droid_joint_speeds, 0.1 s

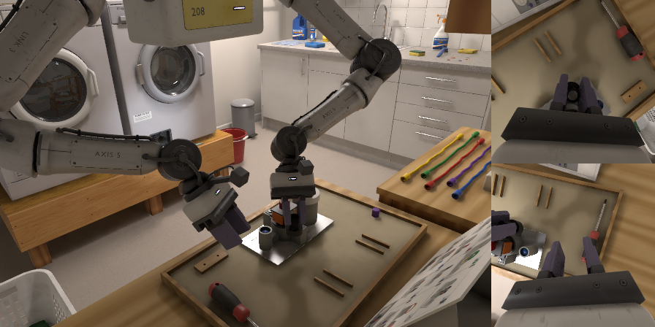R joints 11 57 -62 123 5 -49 -128, 348 -223 163, 55 25 -80, 42 -91 1, 34. L joints 52 16 -115 101 0 -55 -99, 358 -57 114, 47 -44 -77, -68 -73 -1, 20. Torso joints 748. Base. Camera 761 -579 570, -65 62 -43, 70 71 -4

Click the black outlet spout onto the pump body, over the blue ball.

[0.00, 0.00, 0.00, 0.00, 0.00, 0.00, 0.00, 0.64, -0.18, -0.20, -0.04, 0.24, -0.11, -0.46, 0.01, 1.00, 0.000, 0.000, 0.000, 0.00]
